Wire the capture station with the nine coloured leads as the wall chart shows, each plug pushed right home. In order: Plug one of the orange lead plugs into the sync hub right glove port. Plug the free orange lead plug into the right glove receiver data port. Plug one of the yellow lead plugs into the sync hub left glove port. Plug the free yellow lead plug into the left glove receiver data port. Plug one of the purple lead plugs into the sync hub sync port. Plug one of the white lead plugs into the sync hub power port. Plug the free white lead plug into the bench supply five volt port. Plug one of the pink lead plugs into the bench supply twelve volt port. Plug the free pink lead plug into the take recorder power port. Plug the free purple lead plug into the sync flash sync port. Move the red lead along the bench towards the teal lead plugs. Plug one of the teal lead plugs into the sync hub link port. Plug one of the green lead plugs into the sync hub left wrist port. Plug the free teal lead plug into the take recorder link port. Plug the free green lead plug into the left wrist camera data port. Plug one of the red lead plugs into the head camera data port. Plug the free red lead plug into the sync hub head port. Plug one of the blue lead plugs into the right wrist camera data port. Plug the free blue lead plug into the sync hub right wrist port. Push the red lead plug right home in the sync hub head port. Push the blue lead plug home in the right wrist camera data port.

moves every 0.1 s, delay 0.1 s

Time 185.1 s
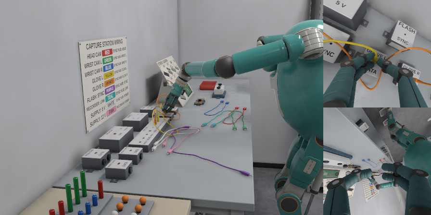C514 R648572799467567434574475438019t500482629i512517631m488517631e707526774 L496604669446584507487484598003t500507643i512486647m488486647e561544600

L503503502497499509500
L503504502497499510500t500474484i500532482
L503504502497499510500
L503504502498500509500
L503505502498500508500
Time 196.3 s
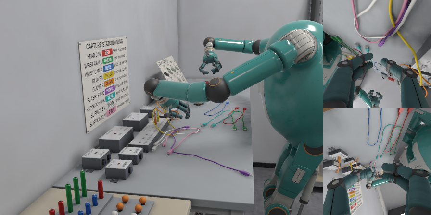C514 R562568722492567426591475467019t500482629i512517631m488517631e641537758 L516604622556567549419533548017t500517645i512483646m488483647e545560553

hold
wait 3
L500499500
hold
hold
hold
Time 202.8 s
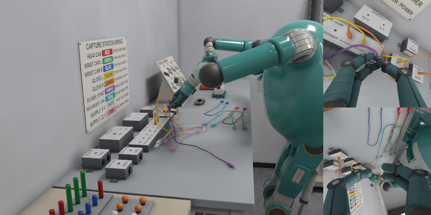C514 R562568722492567426591475467019t500482629i512517631m488517631e641537758 L503593639435574517490470595000t500506644i512487648m488501644e539545555

L494501502498500499500
L487504505495500498500
L481506508493499496500
L478507509492499496500
L481507507493500496500
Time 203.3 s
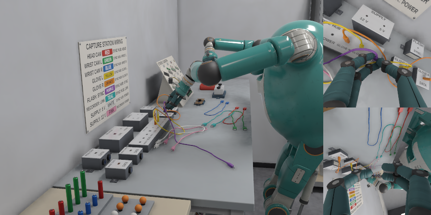C514 R562568722492567426591475467019t500482629i512517631m488517631e641537758 L495595641439579509488480597000t500506644i512487648m488501644e538543563

L487507505495500497500
L494508503
L498508501499500500500
L500507500
L500505500
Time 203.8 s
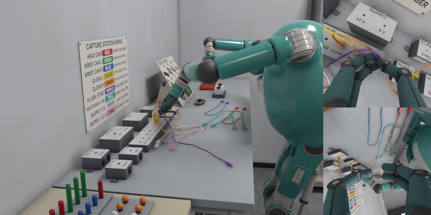C514 R562568722492567426591475467019t500482629i512517631m488517631e641537758 L492600642442581505487485598000t500506644i512487648m488501644e538544567

L500504500
L500503500
hold
hold
hold
L500502499t500487493i500516493m500507496
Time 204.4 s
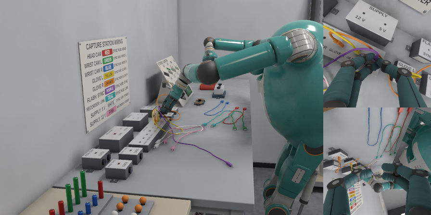C514 R562568722492567426591475467019t500482629i512517631m488517631e641537758 L492601642442581505487485598000t500506644i512487648m488501644e538544567

L500503499
L500505500t500485492i500518493m500509496
L500507500t500482490i500521491m500511494
L500508500t500479487i500523489m500514492
L500508500t500476484i500526487m500516490
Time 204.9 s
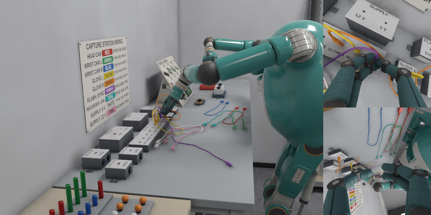C514 R562568722492567426591475467019t500482629i512517631m488517631e641537758 L492602642441581505487485598000t500506644i512487647m488502644e539545567

L500510499t500473482i500528485m500518489
L500511499t500471480i500531484m500519488
L500511499m500519488
L500511499
hold
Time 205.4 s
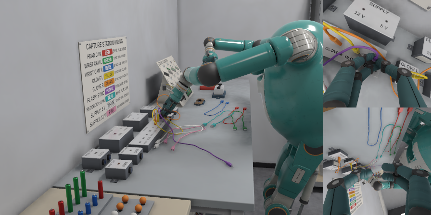C514 R562568722492567426591475467019t500482629i512517631m488517631e641537758 L491604642441580505488484598000t500504643i512487647m488504643e539546567

hold
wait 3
Rt500494507i500506507m500506506
Rt500477516i500524515m500523515
Rt500458517i500544516m500543516
Rt500457509i500548508m500548508
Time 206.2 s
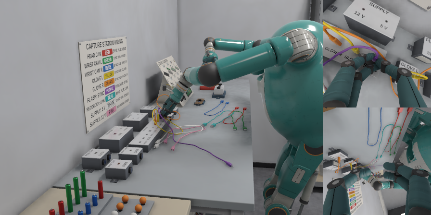C514 R562568722492567426591475467064t500459645i512540646m488540646e641537758 L491604642441580505488484598000t500504643i512487647m488504643e539546567

Rt500467501
Rt500481498i500516498m500517498
Rt500492498
hold
Rt500504499i500496500m500496500 L501509499t500473481i500530484m500517488
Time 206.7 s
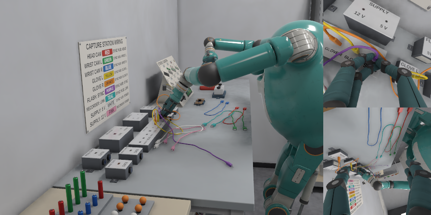C514 R562568722492567426591475467126t500426646i512574647m488574647e641537758 L491604642441580505488484598000t500504643i512487647m488504643e539546567

Rt500511500i500488500m500488500 L500504499t500481488i500523489m500509493
Rt500512500i500489500 L500499500t500499498i500508496m500493500
Rt500510499i500490499m500490499 L500498500t500512502i500498499m500481503
Rt500507499i500490499m500490499 L500498501t500514503i500496499m500482504
Rt500505500i500489500m500489500 L502496501t500514503
